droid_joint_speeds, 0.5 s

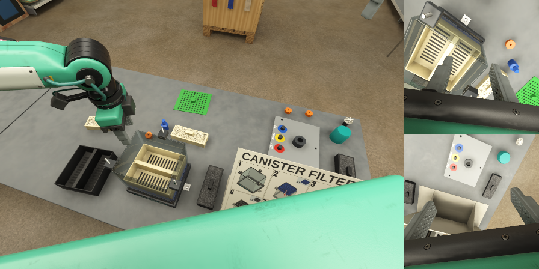R joints -3 124 16 103 126 -93 20, 458 -471 465, 0 0 -100, 0 -100 0, 110. L joints 105 39 -106 123 -84 79 -12, 456 129 211, -1 0 -100, 100 -7 -1, 54. Torso joints 655. Base. Camera 124 -15 634, 55 -11 -83, -19 -98 0

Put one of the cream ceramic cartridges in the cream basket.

[0.00, -0.01, -0.01, 0.01, -0.01, 0.01, 0.00, 0.00, -0.14, 0.15, -0.13, -0.61, -0.06, -0.08, 0.66, 0.51, 0.005, 0.000, 0.000, 0.000]
